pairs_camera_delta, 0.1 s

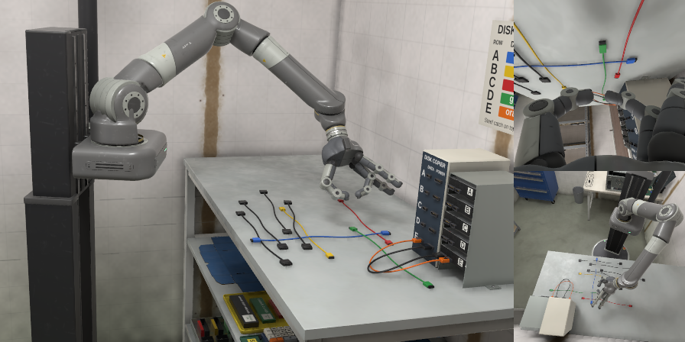R 263 73 1759, 19 93 -32, 97 -13 20, 17, tips 0 -22 158, 30 123 158, 0 19 160, -30 124 157. Base. Camera 613, 5 -97 -26

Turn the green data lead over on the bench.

position x=+7 y=-10 z=+14 rotation rx=-2.5 ry=-4.0 rz=-1.1 grip=-1 thumb thumb_x=+0 thumb_y=+0 thumb_z=+0 index index_x=+0 index_y=+2 index_z=-2 middle middle_x=+0 middle_y=+0 middle_z=-1 ring ring_x=+0 ring_y=+0 ring_z=+0
